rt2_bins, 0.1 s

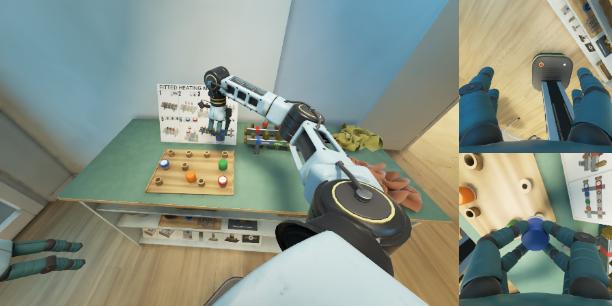R 549 -381 157, 0 0 -100, 40 -92 0, 16, tips 19 -16 129, 19 16 130, -19 17 130, -19 -17 130. L 368 183 208, 0 0 -100, 0 -100 0, 112, tips 19 66 131, 19 -66 131, -19 -66 131, -19 66 131. Base. Head -41 44. Camera 116 -55 553, 54 -48 -69, -66 -75 0

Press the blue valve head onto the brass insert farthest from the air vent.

0 122 111 130 128 128 128 252 128 128 128 128 128 128 128 128 128 128 128 128 128 128 128 128 128 128 0 128 128 128 128 128 128 128 128 128 128 128 128 128 128 128 128 128
